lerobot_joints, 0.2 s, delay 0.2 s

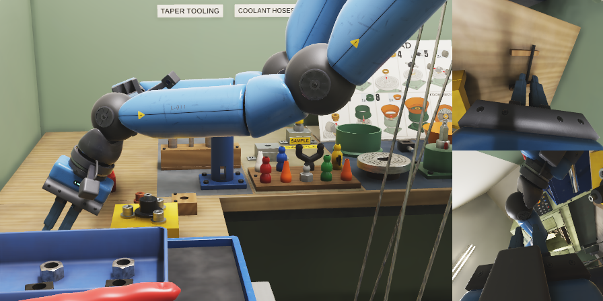R joints 17 17 70 95 -107 19, 516 -128 222, 0 100 10, -34 9 -93, 22. L joints -29 33 51 -12 -56 -66, 663 -59 41, 49 -8 -87, 86 -14 50, 13. Torso joints 777. Base. Camera 576 906 438, -19 -94 -27, -98 20 0
{"right_j1.pos": 17.1, "right_j2.pos": 17.0, "right_j3.pos": 69.8, "right_j4.pos": 94.8, "right_j5.pos": -107.4, "right_j6.pos": 18.6, "right_grip.pos": 23, "left_j1.pos": -28.5, "left_j2.pos": 32.8, "left_j3.pos": 50.8, "left_j4.pos": -11.6, "left_j5.pos": -55.8, "left_j6.pos": -66.4, "left_grip.pos": 13, "t1.pos": 777.4, "forward.pos": 0.0, "left.pos": 0.0, "turn_left.pos": 0.0}

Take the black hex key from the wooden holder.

{"right_j1.pos": 17.1, "right_j2.pos": 17.0, "right_j3.pos": 69.9, "right_j4.pos": 94.8, "right_j5.pos": -107.4, "right_j6.pos": 18.6, "right_grip.pos": 23, "left_j1.pos": -28.1, "left_j2.pos": 36.8, "left_j3.pos": 40.4, "left_j4.pos": -12.4, "left_j5.pos": -49.4, "left_j6.pos": -65.2, "left_grip.pos": 13, "t1.pos": 777.4, "forward.pos": 0.0, "left.pos": 0.0, "turn_left.pos": 0.0}
